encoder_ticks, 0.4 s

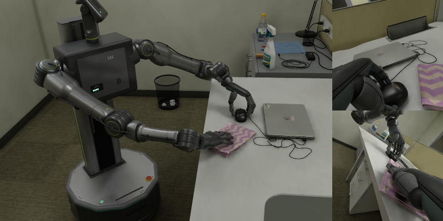R joints 67 -13 34 55 -80 -74, 688 224 712, -6 27 -96, -16 95 28, 33, tips 66 123 89, 31 168 119, 6 181 122, -19 169 119, -43 138 111. L joints 11 60 122 35 -84 78, 593 506 777, 30 -24 -92, -73 -68 -6, 53, tips 18 -19 148, 25 -89 149, 5 -91 149, -15 -89 145, -33 -88 130. Torso joints 530. Camera 1621 -596 1639, -74 47 -49, 57 82 -6
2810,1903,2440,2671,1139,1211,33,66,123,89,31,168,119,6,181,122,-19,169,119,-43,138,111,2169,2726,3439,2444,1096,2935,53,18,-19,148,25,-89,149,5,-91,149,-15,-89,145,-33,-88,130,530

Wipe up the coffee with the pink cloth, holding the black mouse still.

2719,1933,2618,2606,1097,1321,31,66,123,89,31,167,120,5,179,125,-20,166,122,-44,138,111,2169,2724,3437,2444,1097,2933,39,17,-30,147,25,-84,149,4,-88,149,-14,-87,145,-33,-88,130,529
